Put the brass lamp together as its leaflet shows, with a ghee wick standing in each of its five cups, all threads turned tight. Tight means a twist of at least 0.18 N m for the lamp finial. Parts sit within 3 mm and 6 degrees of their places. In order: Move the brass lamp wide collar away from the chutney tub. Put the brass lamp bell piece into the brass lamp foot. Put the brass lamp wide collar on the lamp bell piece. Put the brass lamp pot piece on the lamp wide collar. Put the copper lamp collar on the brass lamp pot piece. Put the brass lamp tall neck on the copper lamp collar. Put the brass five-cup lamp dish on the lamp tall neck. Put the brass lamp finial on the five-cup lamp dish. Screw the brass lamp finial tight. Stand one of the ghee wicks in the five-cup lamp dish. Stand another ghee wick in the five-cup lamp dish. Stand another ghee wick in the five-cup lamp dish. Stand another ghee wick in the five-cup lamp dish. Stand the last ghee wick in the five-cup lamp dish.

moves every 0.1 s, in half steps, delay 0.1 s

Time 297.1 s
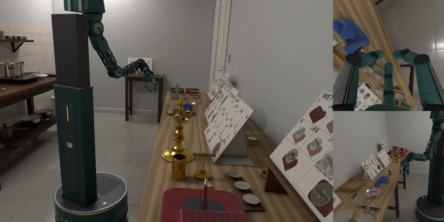C515 R488594747534594495451523584023t500480652i517510652m483510652e416557717

B568493424
B565494429
B561494434
B556495440
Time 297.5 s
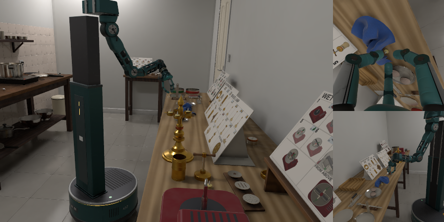C515 R521594742532594487471523593023t500480652i517510652m483510652e443557729

B549496449
B541496458
R497498499 B533497466
B523498479
